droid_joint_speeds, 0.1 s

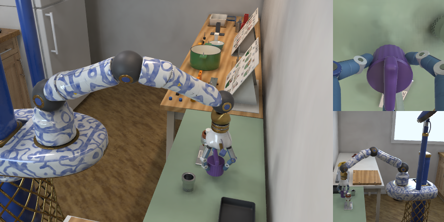R joints 17 58 35 71 -34 60 -137, 641 18 67, 1 -1 -100, -93 37 -1, 55, tips 0 -34 145, 32 18 146, -32 18 146. Torso joints 591. Camera 580 -925 808, -11 86 -49, 99 14 2

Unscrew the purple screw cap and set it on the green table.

[0.00, 0.02, -0.01, -0.01, -0.01, -0.02, 0.00, 0.72, 0.000, 0.000, 0.000, 0.000, 0.000, 0.000, 0.000, 0.000, 0.000, 0.000]
